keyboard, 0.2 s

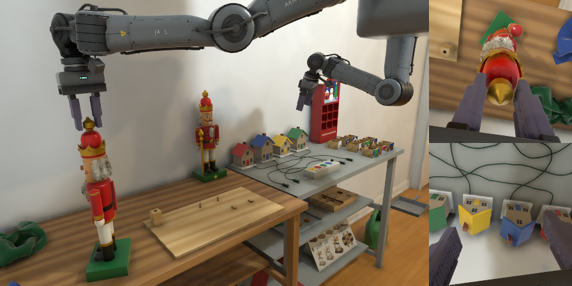R 413 212 1365, -16 96 23, -59 9 -80, 94. L -309 126 682, 0 100 0, -80 0 -60, 33. Base. Camera 520, -1 27 96, 100 5 0

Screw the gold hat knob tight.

L> q23
